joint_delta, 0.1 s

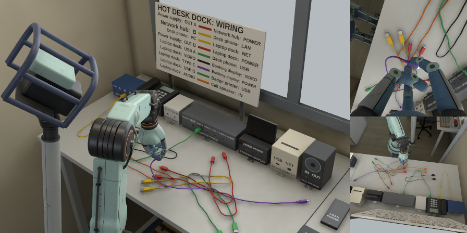R joints -30 -9 110 -9 64 31, 354 162 117, 6 0 -100, 100 3 6, 19, tips 0 29 102, 13 5 148, -10 4 148. Torso joints 41. Base. Camera -488 -768 1179, 59 57 -58, 66 -75 -7

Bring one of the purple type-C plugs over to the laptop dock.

R554568439525501443485t500500499i481499491m520496490 B500500500
